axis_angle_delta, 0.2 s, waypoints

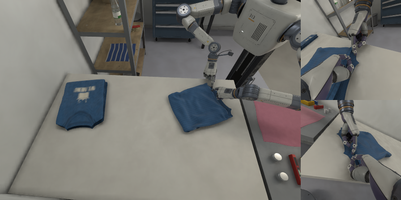R 361 30 807, -13 17 -98, 78 63 1, 0, tips 32 78 94, 29 110 121, 6 41 64, -10 38 59, -22 37 55. L 405 169 809, -18 -10 -98, -48 88 -1, 0, tips 33 -78 95, 29 -111 121, 6 -40 64, -10 -38 59, -22 -37 55. Base. Camera 1064 439 1641, -24 -48 -84, -88 48 -2

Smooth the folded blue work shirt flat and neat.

right position: 0.0 0.0 -0.1; rotation: -0.78 0.62 -0.08 0.4; thumb: 0.0 0.0 0.0; index: -0.1 -0.3 0.1; middle: 0.0 0.0 0.0; ring: 0.0 0.0 0.0; little: 0.0 0.0 0.0
left position: 0.2 0.6 -0.1; rotation: 0.89 0.23 0.39 0.4; thumb: 0.0 0.0 0.0; index: -0.2 0.3 0.1; middle: 0.0 0.0 0.0; ring: 0.0 0.0 0.0; little: 0.0 0.0 0.0
